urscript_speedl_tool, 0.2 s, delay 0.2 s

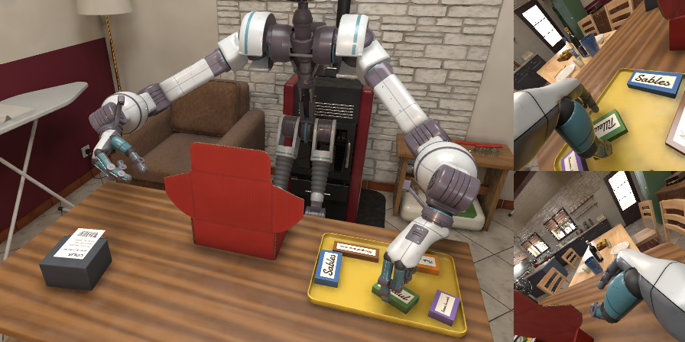R -335 494 909, 79 42 -45, -50 0 -87, 19, tips 21 30 154, 23 86 155, 9 54 93. L 317 653 652, 0 100 0, 75 0 66, 46, tips 22 -12 153, 22 -103 154, 9 -54 93. Base. Camera 699, 0 48 88, 100 1 0

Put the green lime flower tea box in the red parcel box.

speedl(in_tool([0.000, 0.000, 0.000, 0.00, 0.00, 0.00]), a=5) # right
rq_move(213) # right
set_thumb([0.000, 0.000, 0.000]) # right
set_index([0.000, 0.000, 0.000]) # right
set_middle([0.000, 0.000, 0.000]) # right
speedl(in_tool([0.001, 0.001, 0.026, 0.00, 0.00, 0.00]), a=5) # left
rq_move(154) # left
set_thumb([0.000, 0.000, 0.000]) # left
set_index([0.000, 0.000, 0.000]) # left
set_middle([0.000, 0.000, 0.000]) # left
set_base([0.000, 0.000, 0.00])
